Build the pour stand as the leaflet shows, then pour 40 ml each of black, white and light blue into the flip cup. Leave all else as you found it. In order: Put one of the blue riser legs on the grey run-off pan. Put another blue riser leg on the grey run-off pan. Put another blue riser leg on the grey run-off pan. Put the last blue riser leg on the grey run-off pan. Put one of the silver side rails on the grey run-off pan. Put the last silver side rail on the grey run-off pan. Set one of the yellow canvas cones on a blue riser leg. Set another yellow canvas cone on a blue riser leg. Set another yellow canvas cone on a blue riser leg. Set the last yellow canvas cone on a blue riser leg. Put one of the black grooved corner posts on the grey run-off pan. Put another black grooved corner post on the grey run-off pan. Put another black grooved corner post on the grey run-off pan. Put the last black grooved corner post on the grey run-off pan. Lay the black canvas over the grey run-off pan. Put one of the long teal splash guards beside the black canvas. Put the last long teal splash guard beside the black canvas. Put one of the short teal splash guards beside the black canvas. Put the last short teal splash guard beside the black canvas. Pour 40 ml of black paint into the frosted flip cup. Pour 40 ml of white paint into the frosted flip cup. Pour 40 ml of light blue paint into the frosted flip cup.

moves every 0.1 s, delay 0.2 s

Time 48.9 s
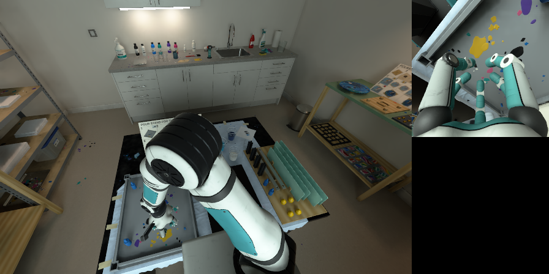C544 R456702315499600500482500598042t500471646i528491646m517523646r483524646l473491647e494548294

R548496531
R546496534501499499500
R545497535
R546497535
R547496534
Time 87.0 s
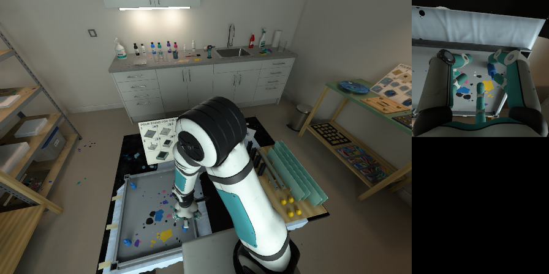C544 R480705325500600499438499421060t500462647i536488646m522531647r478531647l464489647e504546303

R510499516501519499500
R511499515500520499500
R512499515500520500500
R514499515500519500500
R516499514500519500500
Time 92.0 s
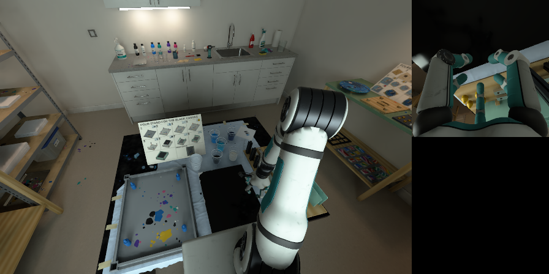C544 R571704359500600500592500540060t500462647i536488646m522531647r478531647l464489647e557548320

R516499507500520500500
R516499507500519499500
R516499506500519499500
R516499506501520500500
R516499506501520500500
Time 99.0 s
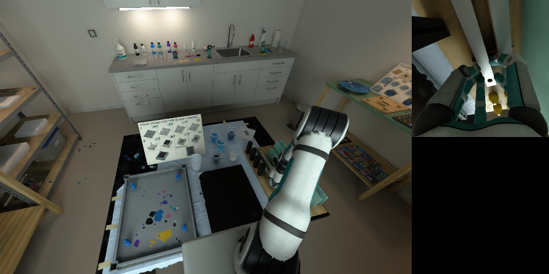C544 R604719375501600500552500415022t500490649i534493647m523528647r494508650l493498650e577568331

Ri464506479l531508470
hold
Rm476475481
R500497499
R500489499
R499479499
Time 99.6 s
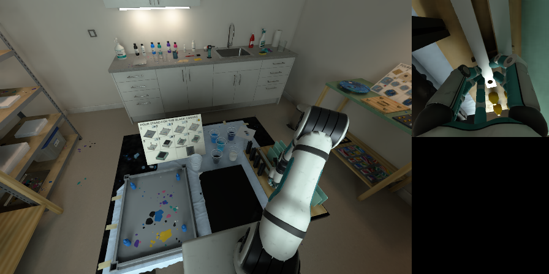C544 R604719375501600500552500415018t500492647i532495645m523524645r495509648l495500645e577568331

R499469499501500500500
R499463499502500501500
R500457499503500501500
R500454499503500501500
R500456499503500501500
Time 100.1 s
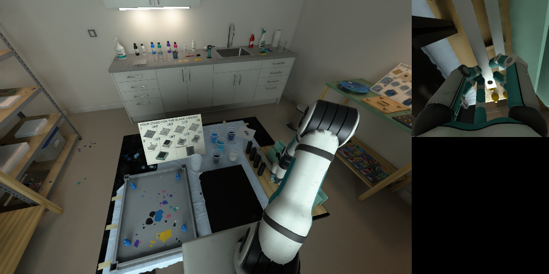C544 R604706375500600502552501415018t500492647i532495645m523523645r494509648l495500645e574560326

R500463499503500501500
R500474499
R500484499502500501500
R500491499
R500494499
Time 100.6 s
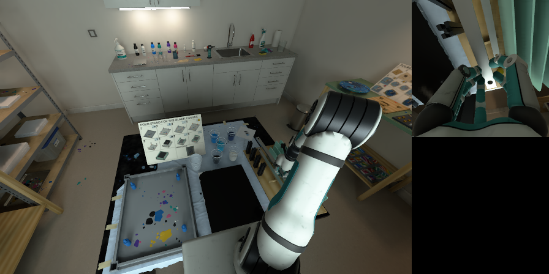C544 R604687375499600506552506415018t500492647i532495645m523523645r495509648l495500645e568549315

hold
hold
hold
R492499500501495500500
R483500502501489500500
R475500503501485500500
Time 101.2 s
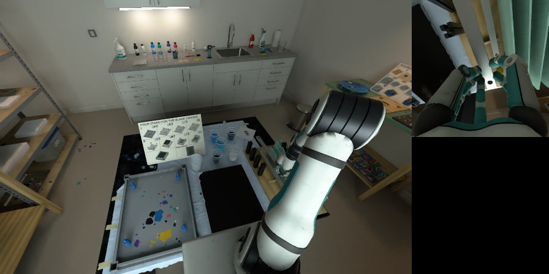C544 R604686375499600507552506415018t500492647i532495645m523523645r495509648l495500645e568548313

R472500503501483501500
R471500502501481501500
R472500502501481501500
R471501503500482501500
R472501503500482501500
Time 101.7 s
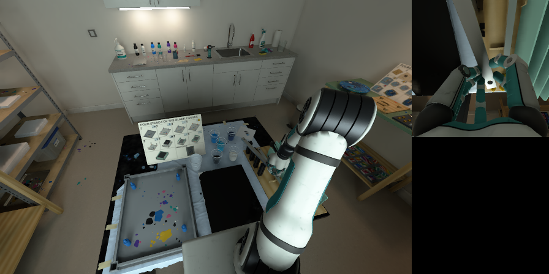C544 R592686377496600507573507432018t500492647i532495645m523523645r495509648l495500645e563546314

R472501503501481501500
R472500503501481501500
R471500503500482501500
R471500503500482501500
R472501503500482501500
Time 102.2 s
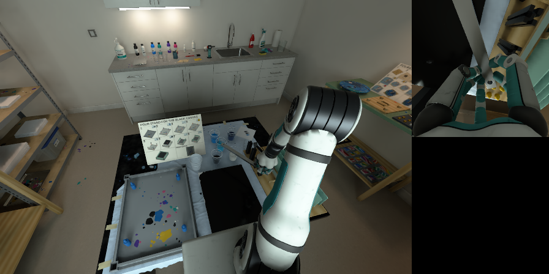C544 R578687378494600505590508458018t500492647i532495645m523523645r495509648l495500645e557546315

R472500502500482501500
R472500503500481502500
R471500503500481502500
R471501503500482501500
R472501503500482501500
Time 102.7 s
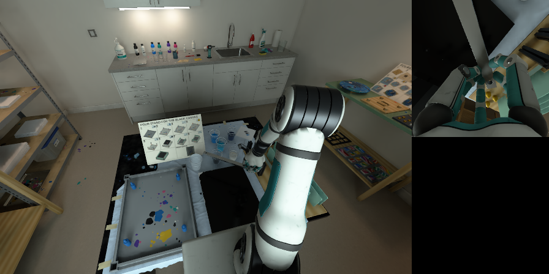C544 R561688380492600501599508494018t500492647i532495645m523523645r495509648l495500645e552546318

R472501503500482501500
R472501503500482502500
R472500503500481502500
R472500503500481501500
R471500503500482501500
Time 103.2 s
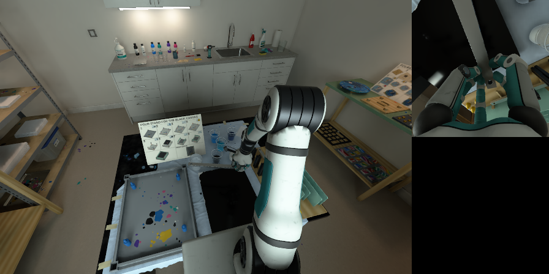C544 R546689382491600497596509527018t500492647i532495645m523523644r495509648l495500645e545547320

R472501503500482501500
R472501503500482501500
R472501503499482501500
R472500503499481501500
R472500503500481501500
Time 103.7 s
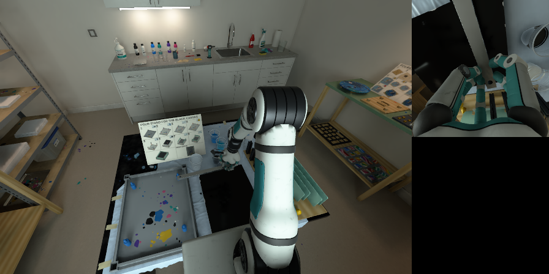C544 R531690384492600494581510558018t500492647i532495645m523523644r495509648l495500645e538549323

R472500503500482501500
R472501503499482501500
R472501504499482501500
R472501503499482501500
R472500503500482501500
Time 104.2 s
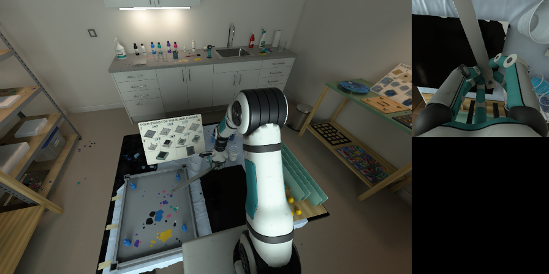C544 R516691386495599491557511582018t500492647i532495645m523523644r495509648l495500645e531551326

R472500503500481501500
R472500503499481500500
R472500503499482500500
R472501503499482501500
R473501503499482501500
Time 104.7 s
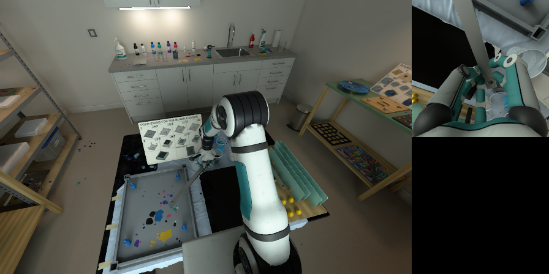C544 R500691388499599488525512596018t500492647i532495645m523523644r494509648l495500645e522555328

R473500503499482501500
R472500503499482500500
R472500503499481500500
R472501503499481500500
R472501503500482500500
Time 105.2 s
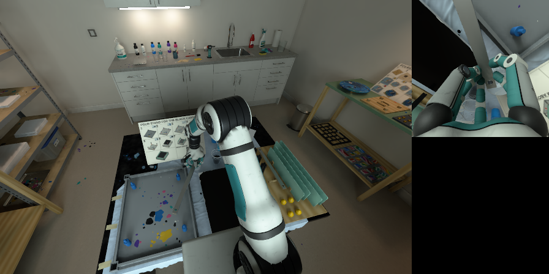C544 R485692390503599487492513599018t500492647i532495645m523523644r494509648l495500645e514560330

R473500503500482500500
R473500503499482500500
R476501503499484500500
R484506501500489500500
R492509500500494501500
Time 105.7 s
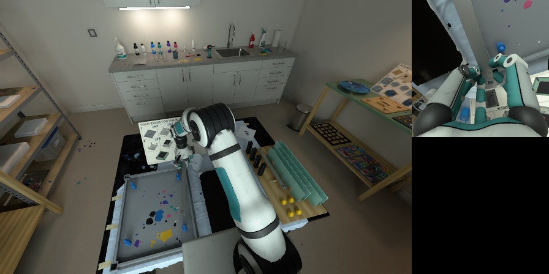C544 R470693392508599488460514590018t500492647i532495645m523523644r494509648l495500645e505566331

R498508500
R500503500
R501501499
hold
hold
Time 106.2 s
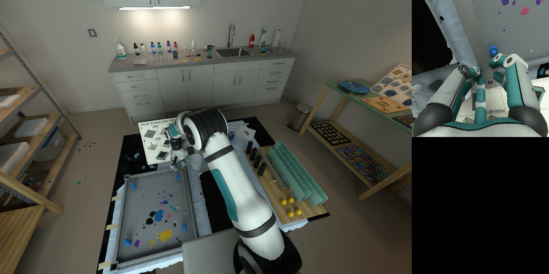C544 R465697392509599489450514585018t500492647i532495645m523523644r494509648l495500645e502570332

hold
R501498500499500499500
hold
R501499499
hold
hold
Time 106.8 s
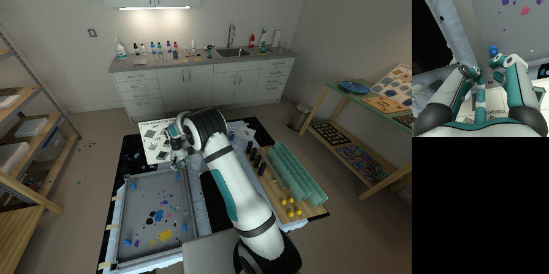C544 R465697392510599489450514585018t500492647i532495645m523523644r494509648l495500645e501570332

hold
hold
hold
R503498499
hold
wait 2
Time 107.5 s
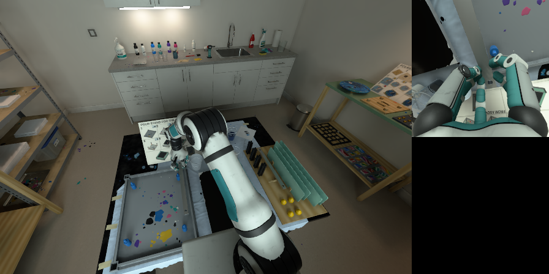C544 R465697392510599489450515585018t500492647i532495645m523523644r494509648l495500645e501570332

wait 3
R498503490
R495507481500500501500
R493510475
R493511474500499501500
R496511482501499500500
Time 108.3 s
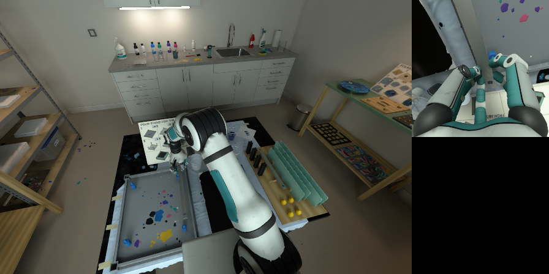C544 R464700387509599489450514585018t500492647i532495645m523523644r494509648l495500645e501569331

R498509491
R500505497
R501501499
hold
hold
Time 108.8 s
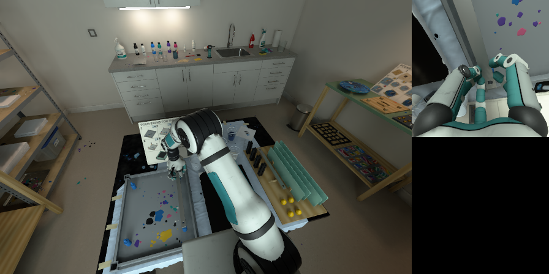C544 R462705381509599491449513585018t500492647i532495645m523523644r494509648l495500645e498569329

R501500499500500501500
R501502499
R502503499
R501503499501500500500
R501503499
R501504499501500500500
